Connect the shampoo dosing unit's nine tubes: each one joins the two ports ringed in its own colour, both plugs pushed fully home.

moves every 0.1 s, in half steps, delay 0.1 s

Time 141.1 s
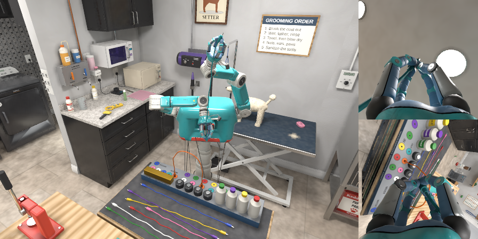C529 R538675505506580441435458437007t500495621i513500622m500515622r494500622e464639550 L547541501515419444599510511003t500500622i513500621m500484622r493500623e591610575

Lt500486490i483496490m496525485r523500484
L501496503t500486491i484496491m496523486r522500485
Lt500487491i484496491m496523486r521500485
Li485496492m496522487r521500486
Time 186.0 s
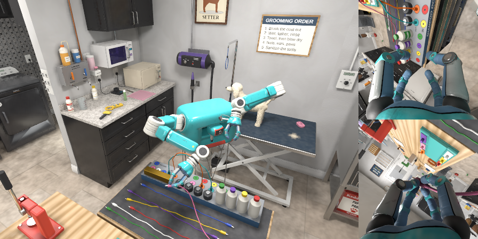C529 R492690434430535438562489422008t500494622i516500623m500516622r494500623e467647494 L577683514477580445456543579044t500529623i529500623m500471623r471500623e656628571

R564432482466470519500e532476502
R564434482466470519500
R564436482468470520500 L499496502
R566434479467468521500
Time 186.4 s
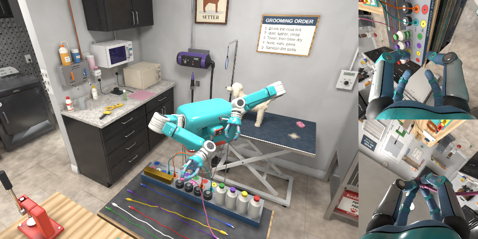C529 R507675429443507418580482443008t500494622i516500623m500516622r494500623e474643495 L577683514477580445456542579044t500529623i529500623m500471623r471500623e656628571

R564438480467470521500
R566438479467470521500
R568438477467472524500e534484503
R569438479469472525500
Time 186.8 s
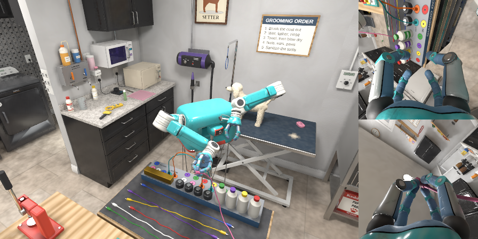C529 R523661424464477409593486467008t500494622i516500623m500516622r494500623e481640495 L577682514477580445456543579044t500529623i529500623m500471623r471500623e656628571

R569438479469472525500
R570438477468472527500
R571438475468474527500t500508495i487500493m500487494r516500490e520510492
R571438475469476530500t500510494i485500491m500485492r518500488e514520485
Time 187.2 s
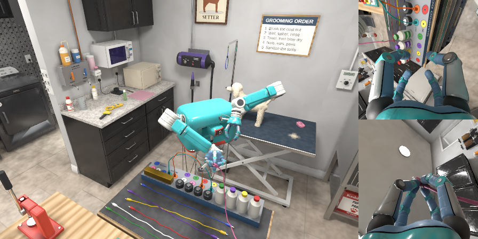C529 R539646418490451413599501488008t500495622i516500623m500515622r494500623e487640494 L577682514477580445456543579044t500529623i529500623m500471623r471500623e656628571

R571438475467476531500t500511493i483500490m500484491r520500487e518518488
R571436475467476531500i482500490m500483491r520500486e521518490
R574436475469478532500t500511493e527520489
R571436475470482531500
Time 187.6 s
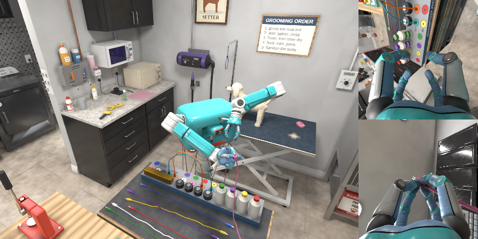C529 R556632412518433428597524502007t500495622i515500622m500515622r494500623e492644492 L577683514477580445456542579044t500529623i529500623m500471623r471500623e656628571

R565438478473486530500
R555442481476488525500e535518494
R543448485481490521500
R528458490487494516500
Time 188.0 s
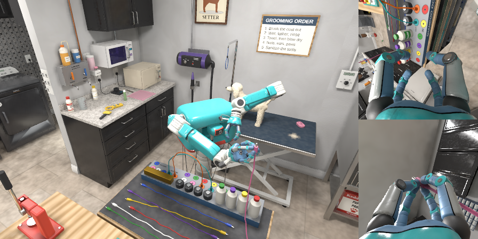C529 R569620408538427444590544505007t500495622i515500622m500515622r494500623e500647490 L577682514477580445456543579044t500529623i529500623m500471623r471500623e656628571

R518464495492498509500t500509495i486500493m500486493r517500489
R510478499495498504500t500507496i488500494m500489494r515500491
hold
hold
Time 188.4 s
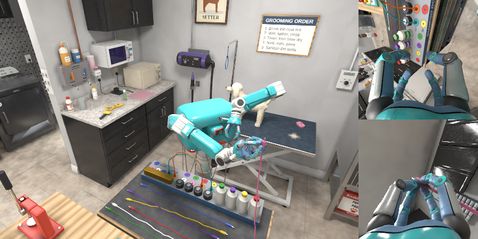C529 R572616407543426448588548504007t500495622i515500622m500515622r494500623e504648491 L577682514477580445456543579044t500529623i529500623m500471623r471500623e656628571

hold
R498496503
hold
R498496503
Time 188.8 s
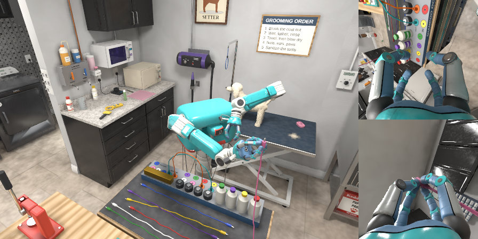C529 R572616407543426447588548504008t500495622i515500622m500515622r494500623e504648491 L577682514477580445456542579044t500529623i529500623m500471623r471500623e656628571

R498496503
hold
hold
R498486503498500499500
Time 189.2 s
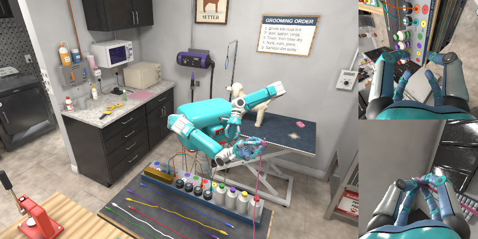C529 R572616407543426447588548504008t500495622i515500622m500515622r494500623e503648491 L577682514477580445456542579044t500529623i529500623m500471623r471500623e656628571

R498472506499500497500
R498460511499502494500
R495450518497502493500
R495442526497502493500
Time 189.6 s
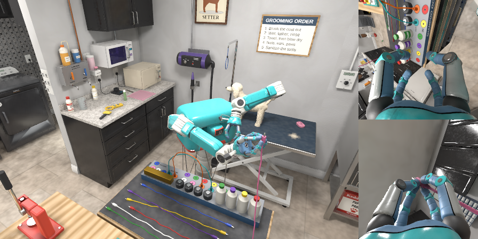C529 R572609409539424448589545503008t500495622i515500622m500515622r494500623e504645492 L577682514477580445456542579044t500529623i529500623m500471623r471500623e656628571

R495436530497502491500
R499432535496502488500e505472518
R501428539495502485500e507472522
R503426550497504483500e510470521
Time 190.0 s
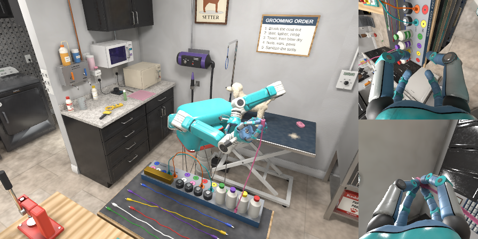C529 R571594416532420450593537500008t500495622i515500622m500515622r494500623e504639495 L577682514477580445456542579044t500529623i529500623m500471623r471500623e656628571

R504426560496504481500e509468523
R501426575495504478500
R498424590495506478500
R496428600498506477500
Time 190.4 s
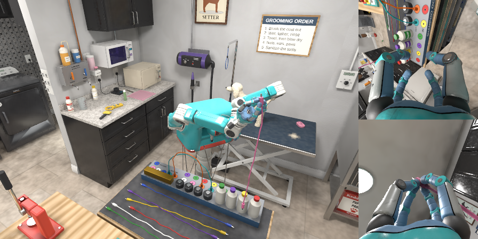C529 R571578431517414451598521496008t500495622i515500622m500515622r494500623e505631501 L577682514477580445456542579044t500529623i529500623m500471623r471500623e656628571

R498436604500506478500e495456540
R501446608503506485500e493454543
R503456612504506493500e484454547
R501466615508506505500t500509495i487500493m500487494r517500490e466452547
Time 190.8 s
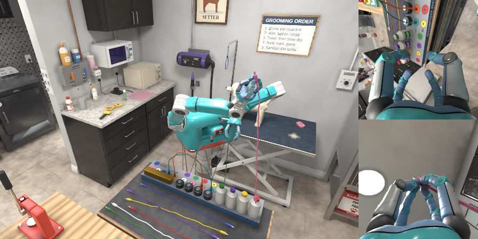C529 R571567455505414448599511492007t500494622i515500622m500515622r494500623e502621510 L577683514477580445456542579044t500529623i529500623m500471623r471500623e656628571

R497474620509504515500t500510494i485500492m500485493r518500488e451452552
R496482619506504520500t500512493i483500491m500483491r520500486e449456552
R495488609505502522500e453466550
R497492596505502522500e458476539
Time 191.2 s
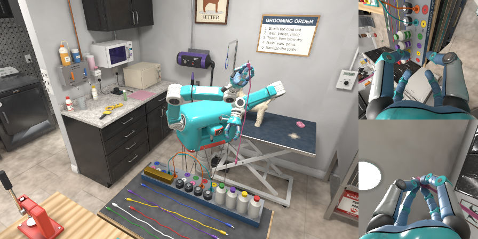C529 R571563480515419443596525490007t500495622i515500622m500515622r495500623e492612522 L577682514477580445456543579044t500529623i529500623m500471623r471500623e656628571

R497494584503502521500t500509494i487500493m500487493r516500489e464490522
R497494574501502520500t500501499i497500499m500497499r505500497e471500505
R497496567500502519500t500500499i498500499m500498499r504500497e477504495
R499498557499502516500e483502496
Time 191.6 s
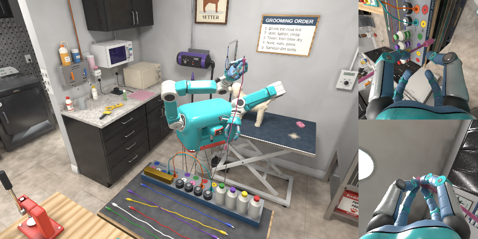C529 R571563497526423441591540489009t500493622i516500622m500516622r494500623e485611524 L577682514477580445456543579044t500529623i529500623m500471623r471500623e656628571

R498498547501502513500e487498506
R499496538501500510500t500501499e491498506
R498496528500500507500r504500498e492500502
R497498515499500504500
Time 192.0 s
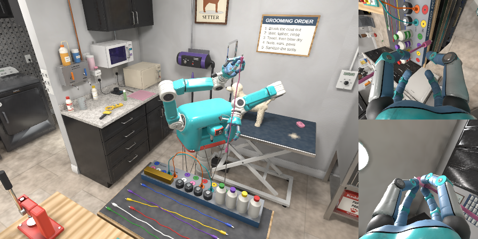C529 R571563505532426441587547489011t500492622i516500622m500516622r494500623e483610525 L577682514477580445456543579044t500529623i529500623m500471623r471500623e656628571

hold
hold
hold
hold
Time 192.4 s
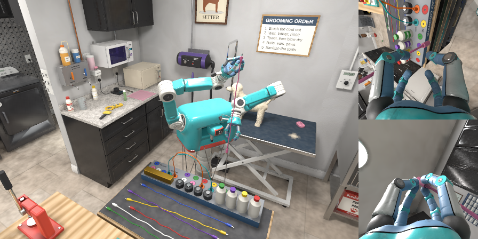C529 R571563505533426441587548489011t500492622i516500622m500516622r494500623e482610525 L577682514477580445456543579044t500529623i529500623m500471623r471500623e656628571

Rt500501499
R502498501
hold
R500498500
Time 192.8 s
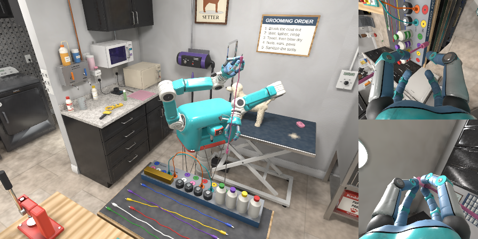C529 R571563505533426441587548489011t500492622i516500622m500516622r494500623e483610525 L577682514477580445456543579044t500529623i529500623m500471623r471500623e656628571

hold
hold
hold
hold
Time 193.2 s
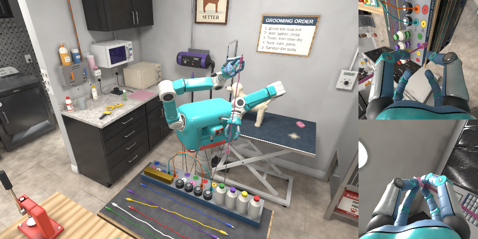C529 R571563505533426441587548489011t500492622i516500622m500516622r494500623e482610525 L577682514477580445456543579044t500529623i529500623m500471623r471500623e656628571

hold
hold
hold
hold
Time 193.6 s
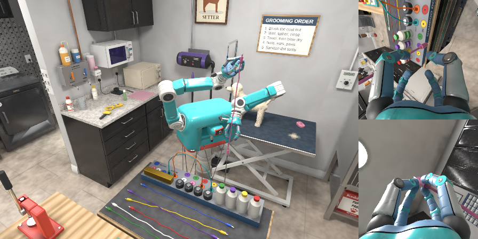C529 R571563505533426441587548489011t500492622i516500622m500516622r494500623e482610525 L577682514477580445456543579044t500529623i529500623m500471623r471500623e656628571

Rt500501499
hold
hold
hold
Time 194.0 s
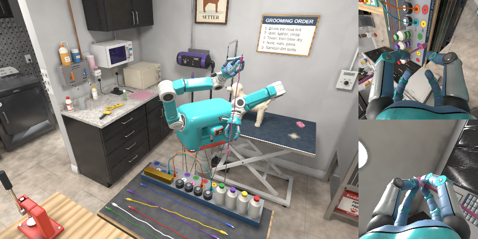C529 R571563505533426441587548489011t500492621i516500622m500516622r494500623e482610525 L577682514477580445456543579044t500529623i529500623m500471623r471500623e656628571

hold
hold
hold
hold
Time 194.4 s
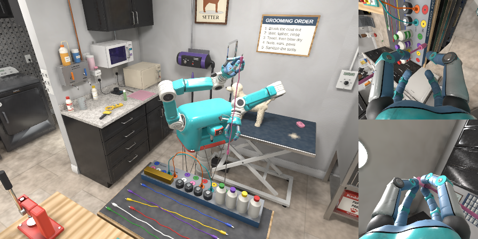C529 R571563505533426441587548489011t500492621i516500622m500516622r494500623e482610525 L577682514477580445456543579044t500529623i529500623m500471623r471500623e656628571

hold
hold
hold
L497510501
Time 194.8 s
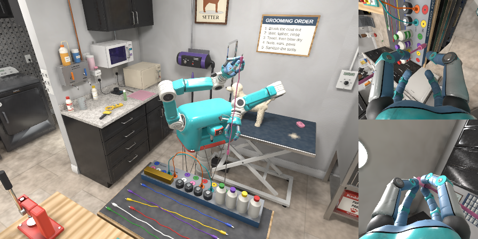C529 R571563505533426441587548489011t500492621i516500622m500516622r494500623e482610525 L577682514477580445456543579044t500529623i529500623m500471623r471500623e656628571

L495526497
L493540493
L489548491
L489550488
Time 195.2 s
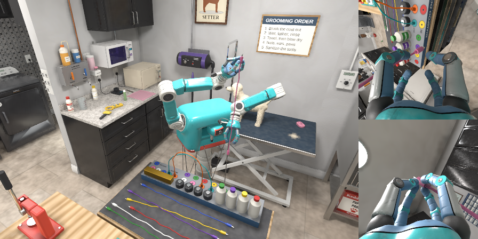C529 R571563505533426441587548489011t500492621i516500622m500516622r494500623e482610525 L576691513477580445456542579044t500529623i529500623m500471623r471500623e654631566

L490546486
L488536485e487514477
L490526486e486510481
L492516487e490508486
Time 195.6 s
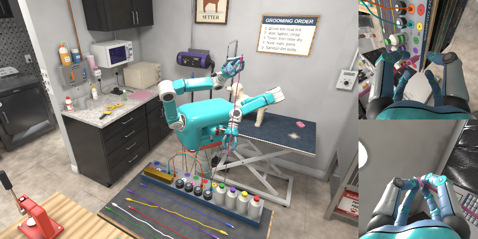C529 R571563505533426441587548489011t500492621i516500622m500516622r494500623e482610525 L574700509477580445457542579044t500529623i529500623m500471623r471500623e651634561

L493508488
L497504493
hold
hold
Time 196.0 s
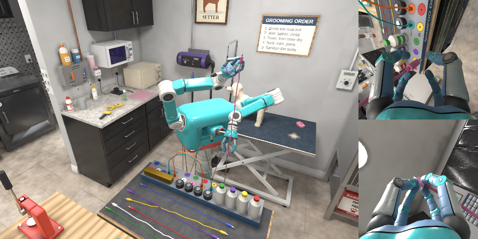C529 R571563505533426441587548489011t500492621i516500622m500516622r494500623e482610525 L573702507477580445456542579044t500529623i529500623m500471623r471500623e650635559

L499496502
hold
Rr503500498
hold
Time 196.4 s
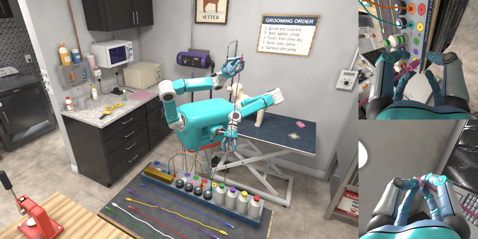C529 R571563505533426441587548489011t500492621i516500622m500516622r494500623e482610525 L573701507477580445456542579044t500529623i529500623m500471623r471500623e650635559

hold
hold
L502496497t500495500i496500500m500505500r504500500
L504496493
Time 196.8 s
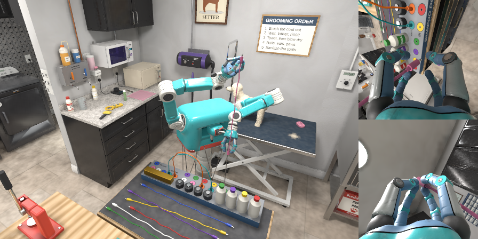C529 R571563505533426441587548489011t500492621i516500622m500516622r493500623e482610525 L573701507477580445457542579042t500528623i528500623m500472623r472500623e650635559

Lt500494500i496500500m500505500r504500500
Lt500494500i495500500m500505500r505500500
Lt500495500m500505500
Lt500495500i495500500m500505500r505500500
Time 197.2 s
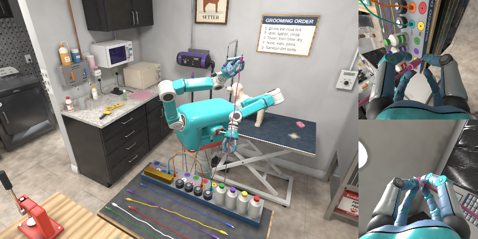C529 R571563505533426441587548489011t500492621i516500622m500516622r493500623e482610525 L573701506477580445456542579029t500520623i523500623m500478623r477500623e650635559

Lt500495500i495500500m500505500r505500500
Lt500495500i495500500m500505500r505500500
Lt500495500i495500500m500505500r505500500
Lt500495500i495500500m500506500r505500500
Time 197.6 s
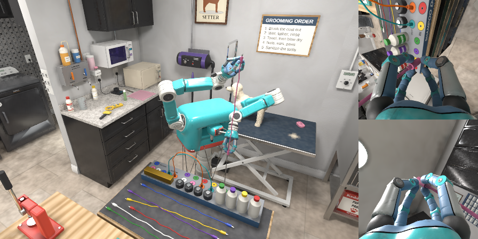C529 R571563505533426441587548489011t500492621i516500622m500516622r493500623e482610525 L573701506477580445456542579018t500514623i518500623m500483624r482500623e650635559

Lt500495500i500500499m500501500r505500500
Lt500494500i501500500m500500499r505500500
Lt500494500r505500500
Lt500494500r505500500
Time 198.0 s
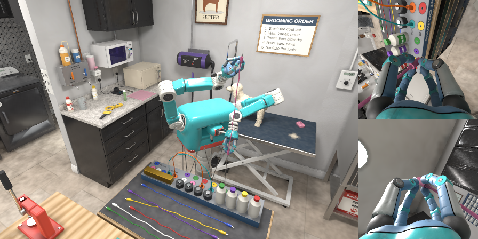C529 R571563505533426441587548489011t500492621i516500622m500516622r493500623e482610525 L573701506477580445456542579011t500508624i519500624m500483623r488500623e650635559

Lt500495500r505500500
Lt500499500r506500500
Lt500500499r506500500
Lt500498499i498500500r506500499
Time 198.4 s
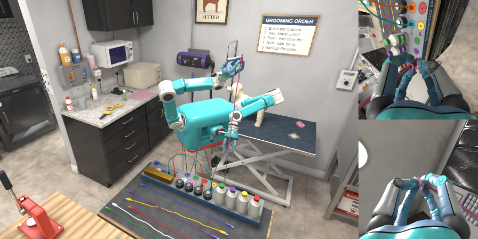C529 R571563505533426441587548489011t500492621i516500622m500516622r493500623e482610525 L573701506477580445456542579010t500506624i519500624m500483623r491500625e650635559

Lt500489494i487500494m500512494r513500492
Lt500484491i480500490m500519490r519500486
Lt500484490i480500489m500520489r520500485
Lt500482488i479500488m500522487r522500483
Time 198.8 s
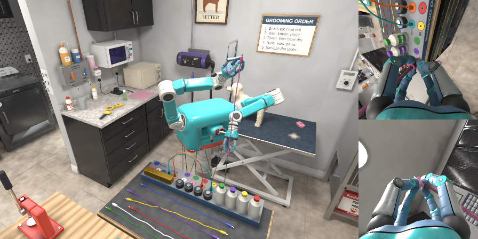C529 R571563505533426441587548489011t500492621i516500622m500516622r493500623e482610525 L573701506477580445456542579006t500504623i515500622m500485622r494500623e650635559

Lt500480486i476500485m500525484r525500480
Lm500526483
Lt500480486r526500480
Lt500479485i476500484m500527482r526500479
Li475500483r527500478
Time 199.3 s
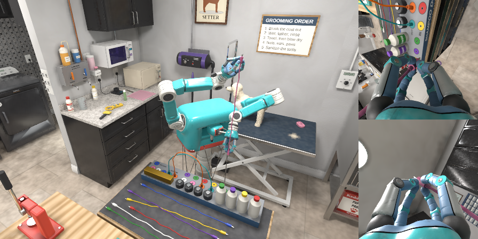C529 R571563505533426441587548489011t500492621i516500622m500516622r493500623e482610525 L573701506477580445456542579005t500503623i515500622m500485622r494500623e650635559

Lt500479484m500528481
Lt500478484i474499483m499529480r528500477
Lt500478483i474499482m499529479r529500476
Li473499482m499530479r529500475
Lt500477482i473499481m499530478
Li472499480m499531477r530500474
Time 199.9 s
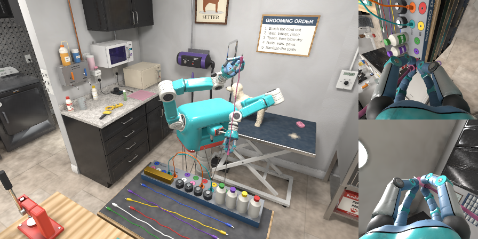C529 R571563505533426441587548489011t500492621i516500622m500516622r493500623e482610525 L573701506477580445456542579005t500503623i514500622m500485622r494500622e650635559

Li472499480m499531477
Lt500476481i471499479m499532476r531500472
Li471499479m499532476
Lt500476480i471499478m499533475r532500471
Lt500475480i470499478m499533474
Li470499478m499533474r532500470
Li470499478m499533474 B500500499
Li470498478m499533474 B496500493
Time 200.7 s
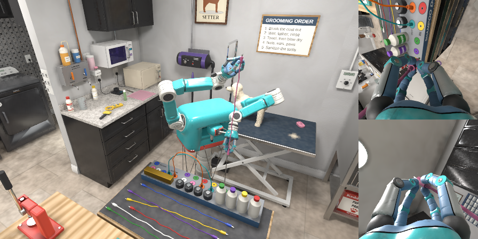C529 R571563505533426441587548489011t500492621i516500622m500516622r493500623e482610525 L573701506477580445456542579004t500503623i514500622m500485622r494500622e650635559

Li470498478m498533474 B490500480
L497496505i470498478m498533474 B483500464
R492494512 Li470498478m498533474 B477500450
Li470498478m498533474 B472499439
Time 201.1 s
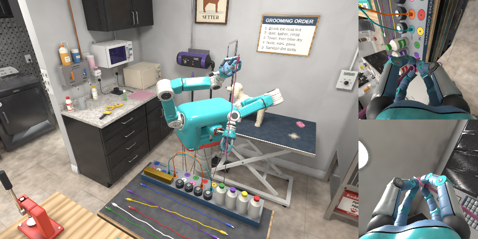C529 R564563509529426439586548483011t500492621i516500622m500516622r493500623e475610538 L566701510473580446462542582004t500503623i514500622m500485622r494500622e645635558

Li470498478m498533474 B469498428
L499498497i470498478m498533474 B466497417
L497498501500502500500i470498478m498533474 B465497409
R497496505 Li470498478m498533474 B467495408
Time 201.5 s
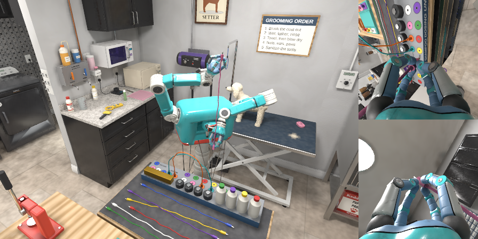C529 R546563522519426435582548469011t500492621i516500622m500516622r493500623e463610565 L549701523465580451476542587004t500503623i514500622m500485622r494500622e634636557

R500498500500502500500 Li470498478m498533474 B470494409
Li470497478m498533474 B473494413
Li470497479m498533474 B477493424
Li471497479m497533474 B483491438
